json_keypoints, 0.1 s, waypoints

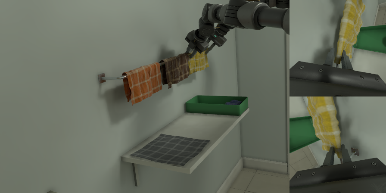R 753 -368 1156, 71 1 -71, 71 1 71, 23. L 758 -180 1161, 66 -37 -65, -71 0 -71, 22. Base. Camera 41 1253 1339, 57 -79 -23, -82 -56 -12
{"right": {"points": [667.5, -369.2, 1240.7, 737.5, -368.5, 1140.9, 767.5, -368.1, 1171.1]}, "left": {"points": [678.7, -135.3, 1239.2, 742.5, -180.4, 1145.7, 772.5, -180.2, 1175.7]}, "base": [0.0, 0.0, 0.000]}

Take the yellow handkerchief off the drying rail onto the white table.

{"right": {"points": [668.9, -369.9, 1238.4, 739.1, -369.2, 1138.8, 768.8, -369.2, 1168.7]}, "left": {"points": [680.1, -136.3, 1238.5, 744.0, -180.4, 1144.6, 773.9, -180.3, 1174.4]}, "base": [0.5, 0.0, 0.000]}
